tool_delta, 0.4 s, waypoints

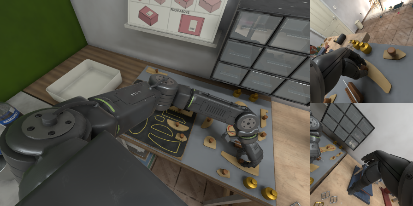R 482 321 -28, 14 94 31, 40 -34 85, 81, tips 13 -10 103, 18 89 104, 3 90 105, -11 90 102, -24 88 86. L 341 577 160, 0 100 0, -57 0 82, 10, tips 12 -27 105, 21 -50 106, 5 -49 105, -8 -34 52, -17 -33 47. Base. Head 40 52. Camera 613, 0 79 61, 100 0 0

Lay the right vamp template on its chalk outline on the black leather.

R500500500500500500500t500500500r500500500 L516519468500500500490t501491498i499506498m500503498r500500498l500499498 B500500500
